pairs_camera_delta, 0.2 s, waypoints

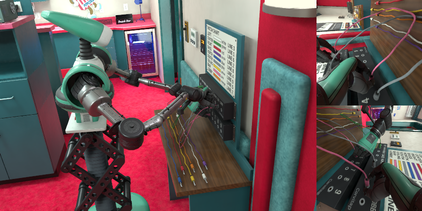R 275 1 1373, 84 45 32, -13 -40 91, 13, tips 14 27 124, 15 66 125, 6 44 68, -10 41 61, -22 40 55. L 263 51 1544, 83 45 32, -13 -40 91, 1, tips 17 -35 123, 17 -57 125, 6 -45 63, -10 -43 56, -22 -42 51. Base. Camera 1638, -8 -91 -41

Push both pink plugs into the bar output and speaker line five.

R: position x=-7 y=+3 z=+1 rotation rx=-0.1 ry=-0.1 rz=+0.3 grip=-1 thumb thumb_x=+0 thumb_y=+1 thumb_z=+0 index index_x=-1 index_y=+0 index_z=+0 middle middle_x=+0 middle_y=+0 middle_z=+2 ring ring_x=+0 ring_y=+0 ring_z=+3 little little_x=+1 little_y=+0 little_z=+2 | L: position x=+2 y=+1 z=+1 rotation rx=+0.1 ry=-0.1 rz=+0.0 grip=-1 thumb thumb_x=+2 thumb_y=-26 thumb_z=-11 index index_x=+4 index_y=+24 index_z=-12 middle middle_x=+0 middle_y=+1 middle_z=+1 ring ring_x=+0 ring_y=+1 ring_z=+0 little little_x=+1 little_y=+0 little_z=+0 | base forward=+0 left=+0 turn_left=+0.0
